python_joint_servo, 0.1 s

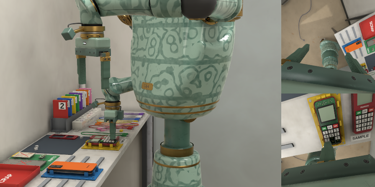R joints -44 -9 18 125 35 -95 56, 89 -302 52, 0 0 -100, -74 -68 0, 0. L joints 90 34 -89 102 124 -109 103, 441 135 360, 0 0 -100, 0 -100 0, 110. Torso joints 499. Base. Camera 1001 1070 503, -60 -78 -16, -79 61 0
right.servo_j([-0.766, -0.159, 0.317, 2.187, 0.615, -1.652, 0.970])
right.gripper.move(0.000)
left.servo_j([1.568, 0.589, -1.560, 1.775, 2.158, -1.909, 1.802])
left.gripper.move(0.110)
torso.move(0.499)
base.move(0.000, 0.000, 0.000)

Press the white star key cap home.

right.servo_j([-0.759, -0.154, 0.314, 2.158, 0.602, -1.625, 0.962])
